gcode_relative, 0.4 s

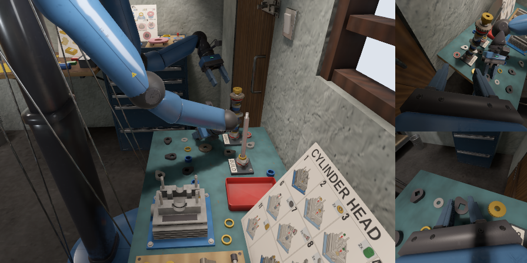R 365 145 20, -44 63 -64, 82 57 0, 33. L 464 288 198, 41 -65 -64, -85 -53 0, 58. Base. Camera 365 -721 589, -1 84 -54, 100 -1 -2

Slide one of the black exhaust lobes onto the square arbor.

T1 G91 G1 X0.7 Y-3.3 Z28.7 A-1.0 B0.0 C-1.5 S22.6
